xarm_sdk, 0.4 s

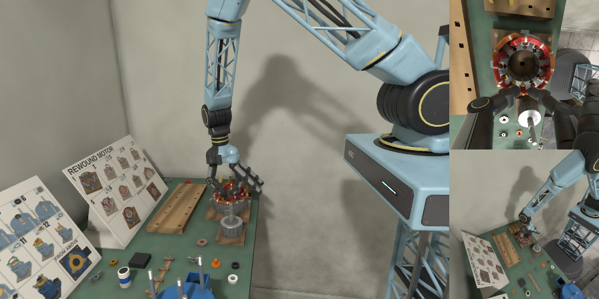R 528 -223 867, -10 1 -100, -99 6 10, 13, tips 0 -19 176, 30 120 161, 0 17 178, -30 114 166. Base. Camera 438 639 1292, 10 -95 -30, -99 -10 -4
arm.set_servo_cartesian([527.9, -222.7, 867.0, 174.3, 0.1, -93.6])
arm.set_gripper_position(70)
arm.move_thumb(0.0, -19.2, 175.7)
arm.move_index(30.3, 119.6, 161.5)
arm.move_middle(0.0, 16.7, 177.9)
arm.move_ring(-30.3, 114.3, 165.9)
base.move(0.0, 0.0, 0.0)

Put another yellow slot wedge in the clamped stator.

arm.set_servo_cartesian([527.2, -227.0, 875.9, 174.3, 0.1, -93.6])
arm.set_gripper_position(78)
arm.move_thumb(0.0, -20.2, 175.7)
arm.move_index(30.3, 125.9, 156.4)
arm.move_middle(0.0, 16.9, 178.0)
arm.move_ring(-30.3, 126.1, 155.7)
base.move(0.1, 0.0, 0.0)
